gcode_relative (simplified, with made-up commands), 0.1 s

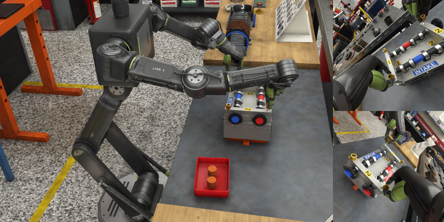R 600 -107 183, 0 0 -100, -26 97 0, 4, tips 16 33 124, 16 61 126, 6 45 63, -10 43 56, -22 42 51. L 448 107 188, -2 2 -100, -100 -7 2, 5, tips 16 -31 124, 16 -60 126, 7 -44 68, -10 -41 60, -22 -40 54. Base. Camera 559 -1371 1026, -23 79 -57, 97 22 -7

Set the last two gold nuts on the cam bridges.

T1 G91 G1 X-0.5 Y0.4 Z-0.4 A0.3 B-0.4 C0.0 S0.0
T1 M100 (thumb) 0.0 -2.9 1.0
T1 M100 (index) -1.0 3.1 1.1
T2 G91 G1 X1.0 Y1.3 Z-2.3 A0.5 B-0.8 C0.0 S0.0
T2 M100 (thumb) -0.2 1.7 1.0
T2 M100 (index) 0.2 -1.8 0.1
